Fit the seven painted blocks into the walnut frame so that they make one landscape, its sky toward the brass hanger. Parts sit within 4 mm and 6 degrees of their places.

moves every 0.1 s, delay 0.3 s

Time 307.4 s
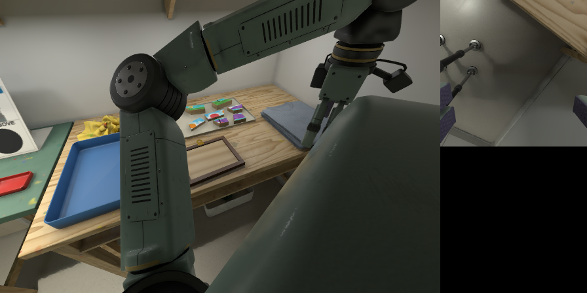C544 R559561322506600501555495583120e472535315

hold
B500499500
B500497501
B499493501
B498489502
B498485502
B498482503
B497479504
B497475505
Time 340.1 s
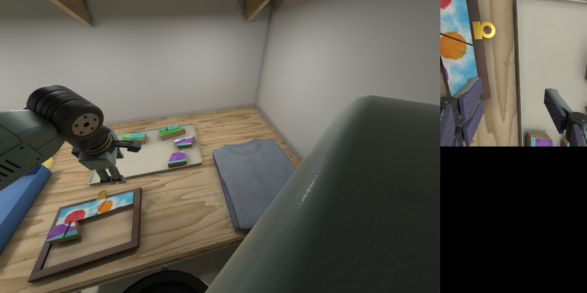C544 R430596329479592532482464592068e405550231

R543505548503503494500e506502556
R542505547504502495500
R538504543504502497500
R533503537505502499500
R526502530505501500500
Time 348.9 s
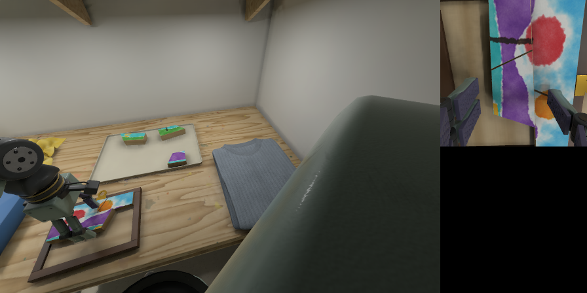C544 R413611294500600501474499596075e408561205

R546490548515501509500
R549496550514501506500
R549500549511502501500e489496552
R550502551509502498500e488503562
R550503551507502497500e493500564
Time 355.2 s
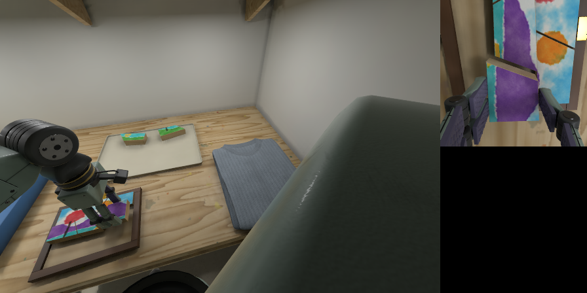C544 R429610298500600500474500597055e405562212

R498504500
R499505500
R500506499
R500505500
R500505500
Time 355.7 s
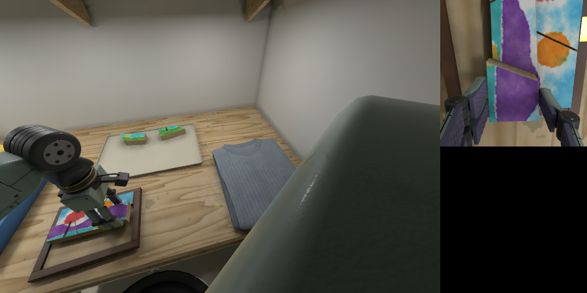C544 R428613298500600501474499597055e405563211

R501505501
R501505502
R501503504
R501502504
R500502502
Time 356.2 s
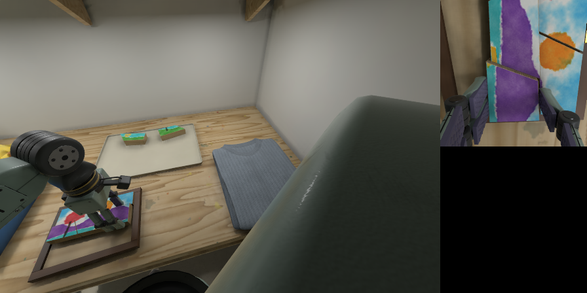C544 R428615298500600501474499597055e405564211

hold
hold
hold
R500500500500500500518
hold
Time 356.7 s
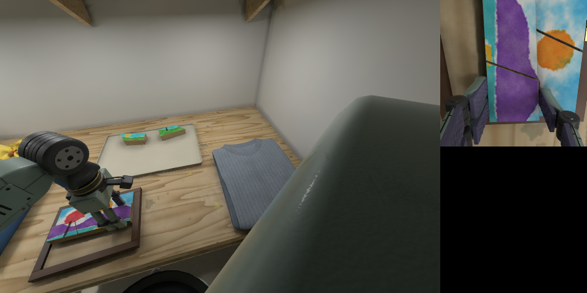C544 R429616299500600500474500597055e405565212

hold
hold
hold
hold
R500497500
R500491500
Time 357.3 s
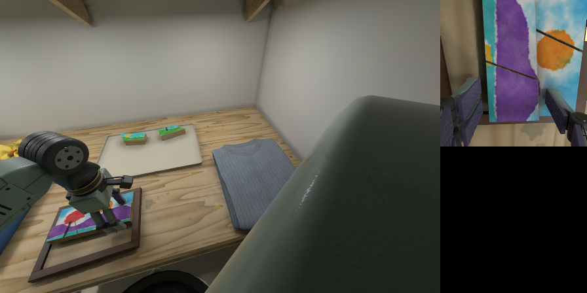C544 R429616299500600500474500597073e405565212

R501480502
R502465507501500501500
R504457518504499503500
R507461535510497506500
R510473549515496508500
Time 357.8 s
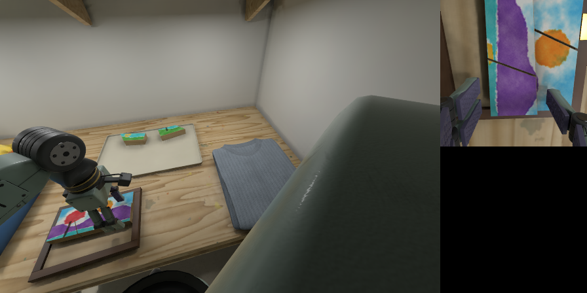C544 R429610300500600501474499597073e405561214

R512485558517496509500
R513494561517496508500
R513498562515496505500e494501545
R513499561512496502500e492511550
R514501563510497499500
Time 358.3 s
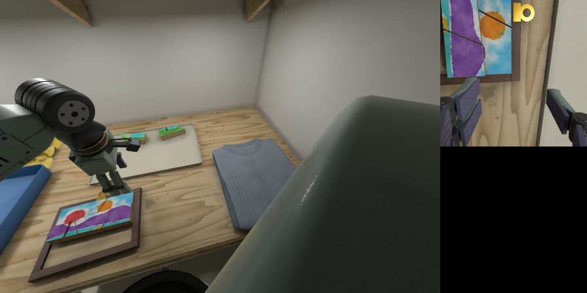C544 R433596319489598519470479593073e405552225

R514502562507497497500
R514502562505497495500
R514503561504496495500
R514504560504496496500
R513504558505497498500
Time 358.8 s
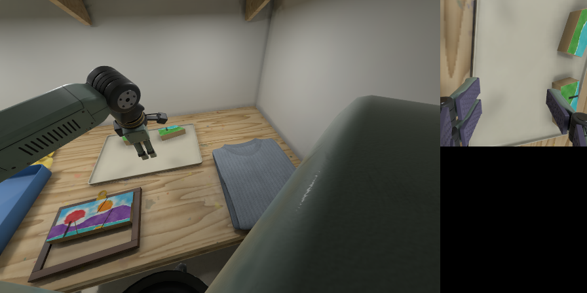C544 R440595351485592536465461585073e404552252

R511504550506497499500
R508503539506497500500
R506501527505498501500
R503501516
R501501506502500500500
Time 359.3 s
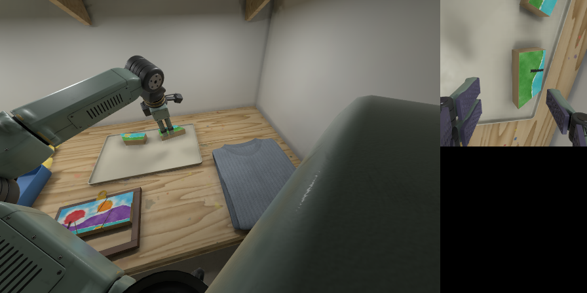C544 R448597383488590542456457579073e413554280

hold
hold
hold
R498503503496500499491
R495506506491500498500
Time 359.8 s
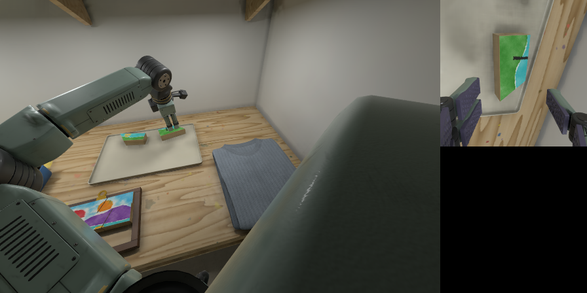C544 R449597389487588545456454577073e414554283

R492512512484500495500
R489517515478500493500
R489523517476500493500
R490526515478500494500
R493526510484500496500
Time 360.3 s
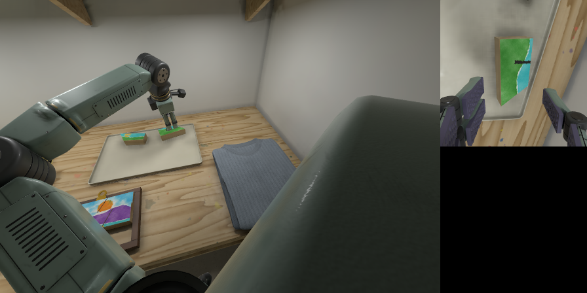C544 R447599392490594534454466582064e417555289

R496525505491500498500
R498519502
R499512501
R500506500
hold
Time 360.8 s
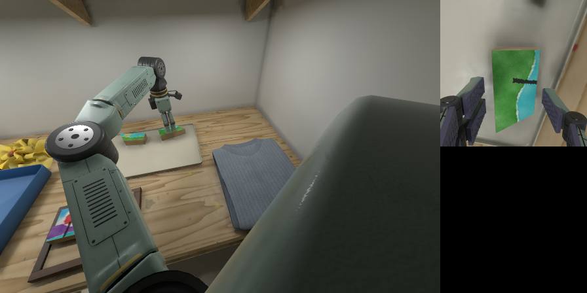C544 R443613398501600500453501588064e433565309

hold
hold
R500500500500500500479
hold
hold
hold
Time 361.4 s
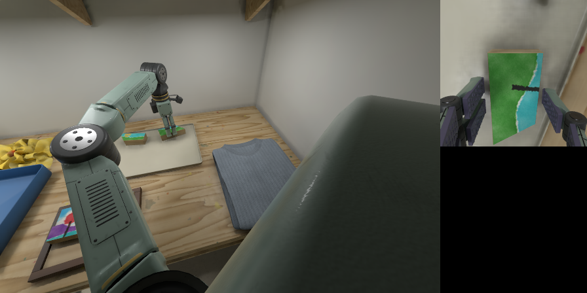C544 R443616398500600500453500588064e432565309

hold
hold
hold
hold
R500496500
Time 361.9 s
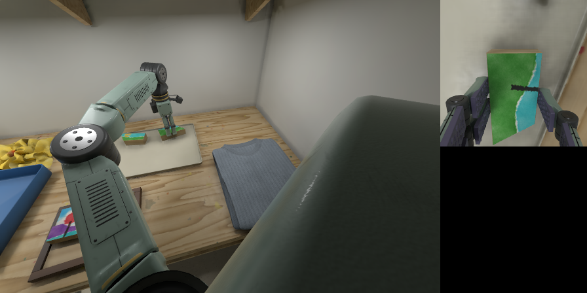C544 R443616398500600500453500588052e432565309

R500489500
R499478497
R496465490501500500500
R492460479505501502500
R489466467510501504500
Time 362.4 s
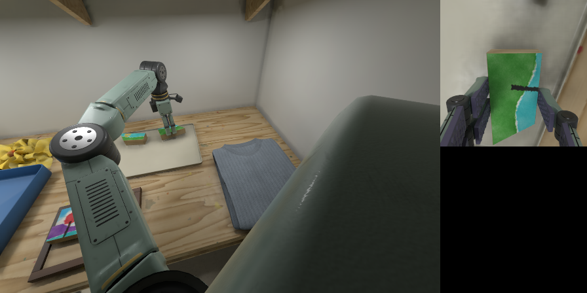C544 R443613398500600500453500588052e433563309

R485474456514502505500
R482482447517503507500e452490423
R481488443517503509500
R481492441515502509500
R481493441510502508500
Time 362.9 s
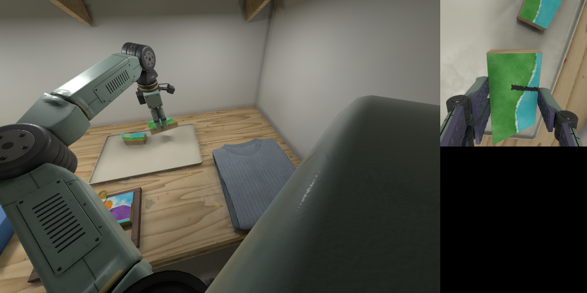C544 R438597385494599514455485588052e419554291

R480496439504502507500
R480499439499502505500
R481500440496501504500
R481500439494501504500
R481500439493501504500
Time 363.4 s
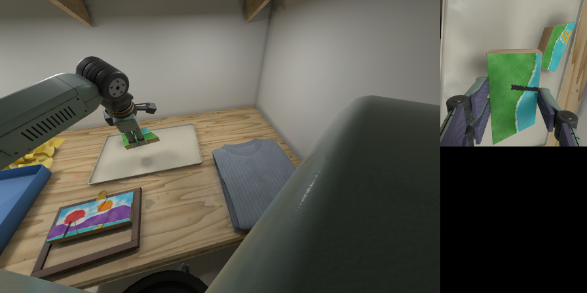C544 R427592351480591537464458583052e404552244

R480502438492502502500
R481504440489502498500
R481506438486502495500
R482508438485502491500e510513464
R482510440484502488500e510512468
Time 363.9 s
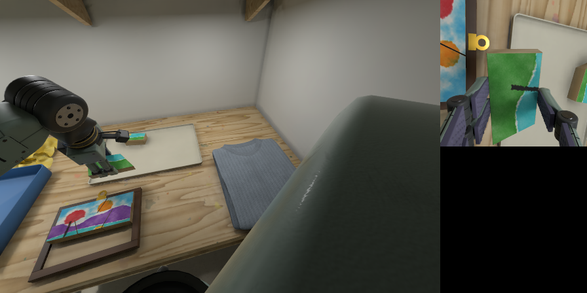C544 R418592323475592530468463587052e405554220

R482513442486502487500e517501466
R484515448489502488500e519498467
R488518459493502491500e519496471
R492520473497501495500e515498479
R496517486498500498500
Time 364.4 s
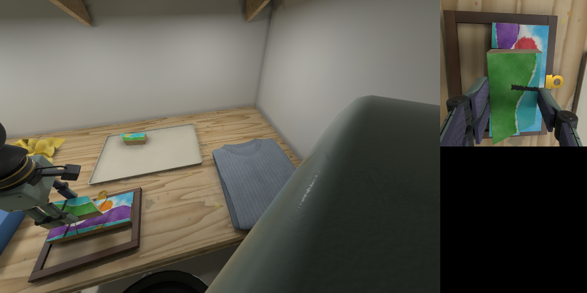C544 R407598288493600505469493595052e414559196

R498512494
R499506499500500500500
hold
hold
hold
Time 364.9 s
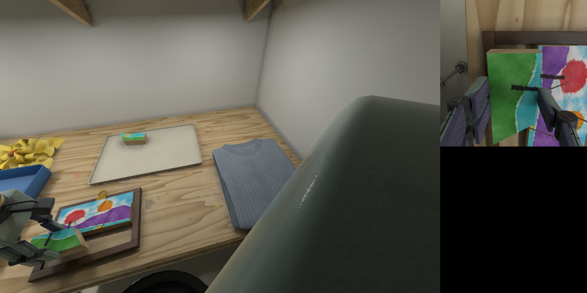C544 R404606278500600500470500595052e418559190

R500500500
R501502500500501500500
R501504500
R500506500
R500506500
R500505501
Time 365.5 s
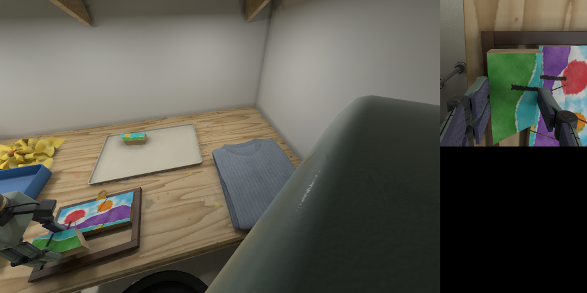C544 R404607278500600500471500596052e418560190

R500505501
R500506501
R499506501
R499505501
R500505501
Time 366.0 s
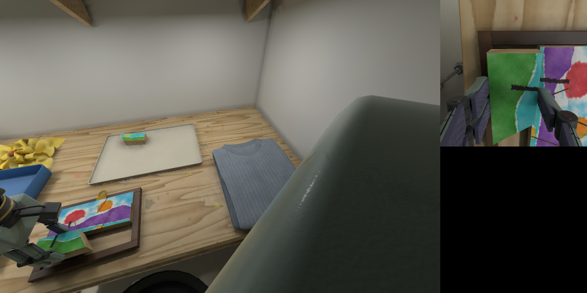C544 R404610278500600500471500596052e417562190

R500505500
R498505500
R497504499
hold
R499501500
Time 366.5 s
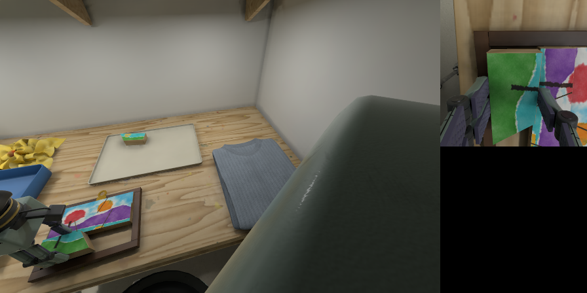C544 R404613279500600500471500596052e417563190

hold
hold
R500500500500500500516
hold
hold
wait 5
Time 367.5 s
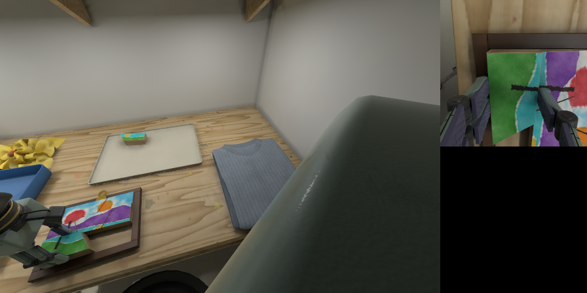C544 R403614278500600500471500596053e417563189

hold
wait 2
R500495500
R500487500
R500474506501500501500
R501463516503501503500
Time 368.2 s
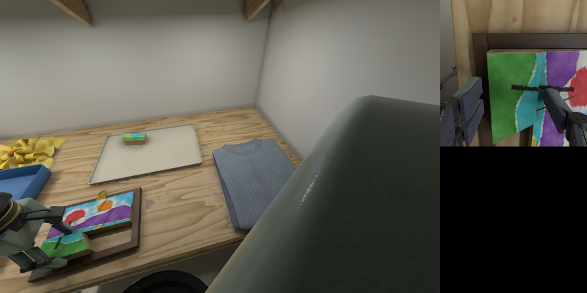C544 R403614278500600500471500596068e417563189

R503464533506502508500
R504475550510503513500
R505486562513504516500
R506493565513504516500
R506497565512504512500
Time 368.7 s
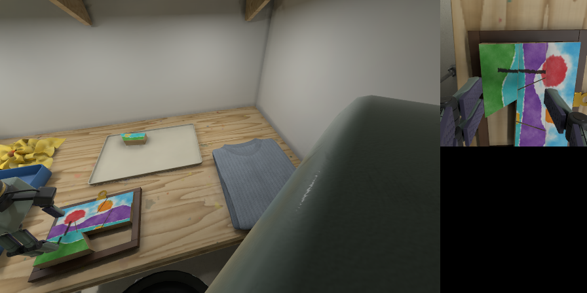C544 R404600285495600505472494596068e416557194

R506499566511505508500
R506500566508505504500e479511553
R507501565506505501500e481514558
R507503565504505499500e488508558
R507503565503505498500e494504559
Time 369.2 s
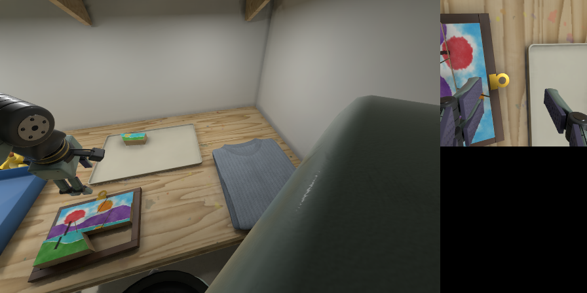C544 R407596322473592527485468593068e406552221

R507504566503504498500
R506505564503504499500
R506504558504504501500
R505503549505503503500
R503503536504502503500
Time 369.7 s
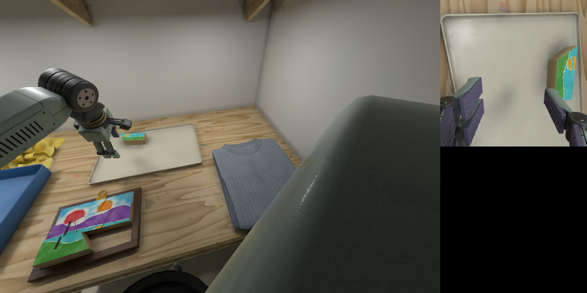C544 R411597356478591534491463593068e403555252

R502502522503502502500
R500501511
R500501504
hold
hold
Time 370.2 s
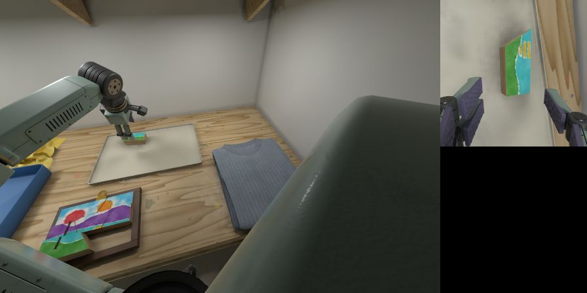C544 R413598376477589540497458591068e406556265

R497502503497500499491
R493505506492500496500
R488510511486500492500
R485515515481500489500
R485519516479500488500
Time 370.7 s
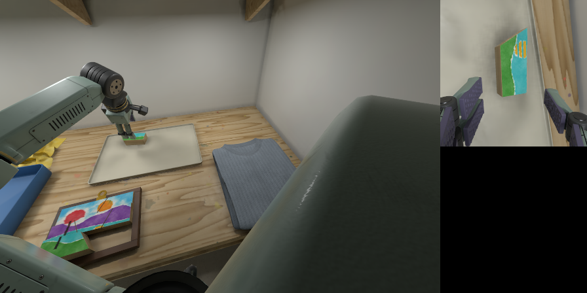C544 R413598378478590538496461592067e407557269

R486522515480500489500
R490523511486500492500
R494524506492500496500
R497521502496500499500
R499515501499500500500
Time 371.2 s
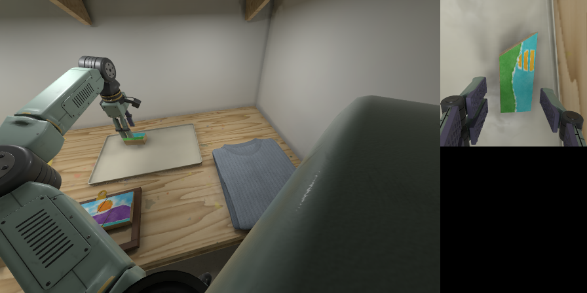C544 R405607385497600505492495600059e419563295

R499508500
hold
hold
hold
R500500500500500500479
